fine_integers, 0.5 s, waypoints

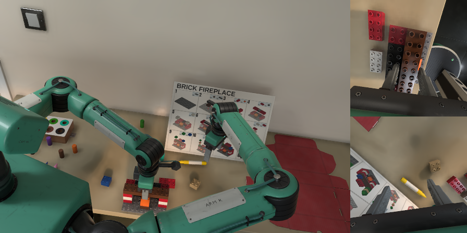R 640 -359 128, -1 0 -100, -96 28 1, 76. L 401 -193 80, 0 0 -100, -96 -30 0, 39. Base. Camera -157 -418 1012, 70 20 -68, 37 -92 11
63955,-35920,12781,18873,-25071,-108,7645,40069,-19278,8037,-25280,18623,21,3945,0,0,0

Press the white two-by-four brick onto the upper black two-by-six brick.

61466,-32682,11912,22983,-21298,-33,7645,41023,-17177,11527,-25172,18742,54,3945,20,9,-4
